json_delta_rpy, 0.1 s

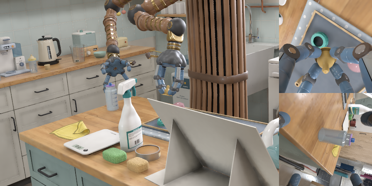R 478 -149 108, 41 81 -42, 77 -5 64, 169, tips 0 -95 179, 95 0 179, 0 94 179, -95 0 179. L 524 375 151, 35 12 -93, -5 -99 -14, 30, tips 0 25 179, 24 0 179, 0 -25 179, -26 0 179. Camera 1559 1820 632, -51 -82 -26, -83 54 -9

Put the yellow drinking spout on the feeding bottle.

{"right": {"position": {"x": 0.0, "y": 0.1, "z": 0.0}}, "left": {"position": {"x": 6.0, "y": -27.6, "z": 2.4}, "rotation": {"roll": -1.2, "pitch": -0.2, "yaw": -0.2}, "grip": 0.08}}
